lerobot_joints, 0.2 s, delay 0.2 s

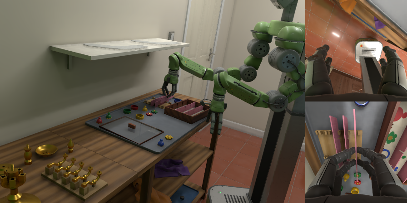R joints 2 11 54 45 128 134 -24, 600 -225 90, 7 -4 -100, -88 47 -9, 0, tips 18 -7 146, 18 7 146, -18 7 146, -18 -6 146. L joints 4 -55 89 78 121 146 -153, 363 218 86, 0 0 -100, 0 -100 0, 126, tips 18 74 147, 18 -74 147, -18 -74 147, -18 74 147. Torso joints 708. Base. Camera 688 1586 657, 1 -95 -33, -99 -4 11
{"right_j1.pos": 1.9, "right_j2.pos": 11.1, "right_j3.pos": 54.2, "right_j4.pos": 44.7, "right_j5.pos": 128.0, "right_j6.pos": 133.7, "right_j7.pos": -23.6, "right_grip.pos": 0, "right_thumb_x.pos": 18.5, "right_thumb_y.pos": -6.5, "right_thumb_z.pos": 146.0, "right_index_x.pos": 18.4, "right_index_y.pos": 6.8, "right_index_z.pos": 146.3, "right_middle_x.pos": -18.4, "right_middle_y.pos": 7.3, "right_middle_z.pos": 146.1, "right_ring_x.pos": -18.4, "right_ring_y.pos": -6.1, "right_ring_z.pos": 146.1, "left_j1.pos": 4.1, "left_j2.pos": -55.0, "left_j3.pos": 88.7, "left_j4.pos": 78.3, "left_j5.pos": 121.1, "left_j6.pos": 146.3, "left_j7.pos": -152.9, "left_grip.pos": 100, "left_thumb_x.pos": 18.4, "left_thumb_y.pos": 74.0, "left_thumb_z.pos": 146.6, "left_index_x.pos": 18.4, "left_index_y.pos": -74.1, "left_index_z.pos": 146.5, "left_middle_x.pos": -18.4, "left_middle_y.pos": -74.1, "left_middle_z.pos": 146.5, "left_ring_x.pos": -18.4, "left_ring_y.pos": 74.1, "left_ring_z.pos": 146.5, "t1.pos": 707.9, "forward.pos": 0.0, "left.pos": 0.0, "turn_left.pos": 0.0}

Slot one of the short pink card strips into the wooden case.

{"right_j1.pos": 1.9, "right_j2.pos": 2.7, "right_j3.pos": 66.0, "right_j4.pos": 42.2, "right_j5.pos": 124.6, "right_j6.pos": 141.0, "right_j7.pos": -44.7, "right_grip.pos": 0, "right_thumb_x.pos": 18.5, "right_thumb_y.pos": 6.5, "right_thumb_z.pos": 139.0, "right_index_x.pos": 18.4, "right_index_y.pos": -12.1, "right_index_z.pos": 136.4, "right_middle_x.pos": -18.4, "right_middle_y.pos": -10.8, "right_middle_z.pos": 137.2, "right_ring_x.pos": -18.4, "right_ring_y.pos": 12.6, "right_ring_z.pos": 136.5, "left_j1.pos": 4.1, "left_j2.pos": -54.9, "left_j3.pos": 88.6, "left_j4.pos": 78.2, "left_j5.pos": 121.2, "left_j6.pos": 146.3, "left_j7.pos": -152.9, "left_grip.pos": 100, "left_thumb_x.pos": 18.4, "left_thumb_y.pos": 74.0, "left_thumb_z.pos": 146.6, "left_index_x.pos": 18.4, "left_index_y.pos": -74.1, "left_index_z.pos": 146.5, "left_middle_x.pos": -18.4, "left_middle_y.pos": -74.1, "left_middle_z.pos": 146.5, "left_ring_x.pos": -18.4, "left_ring_y.pos": 74.1, "left_ring_z.pos": 146.5, "t1.pos": 707.5, "forward.pos": -0.1, "left.pos": -0.1, "turn_left.pos": 0.0}
